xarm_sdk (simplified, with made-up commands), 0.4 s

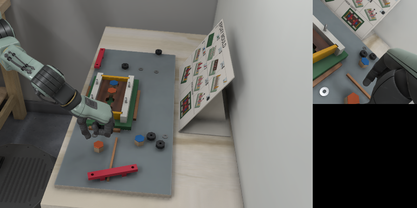R 543 -340 91, 0 0 -100, 99 17 0, 26, tips 19 25 149, 19 88 150, 8 52 89, -13 48 79. Base. Camera 681 -1146 892, 4 77 -64, 100 0 7
arm.set_servo_cartesian([543.4, -339.7, 90.8, 179.9, -0.2, 99.8])
arm.set_gripper_position(189)
arm.move_thumb(19.2, 25.3, 148.8)
arm.move_index(19.4, 87.9, 150.5)
arm.move_middle(8.3, 52.2, 89.2)
arm.move_ring(-13.4, 48.1, 79.5)
base.move(0.0, 0.0, 0.0)

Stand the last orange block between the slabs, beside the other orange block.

arm.set_servo_cartesian([543.7, -340.8, 68.5, 180.4, 0.0, 100.8])
arm.move_thumb(19.3, 25.0, 148.8)
arm.move_index(19.3, 87.7, 150.4)
arm.move_middle(8.2, 52.3, 89.5)
arm.move_ring(-13.4, 48.2, 78.7)
base.move(0.1, 0.0, 0.0)
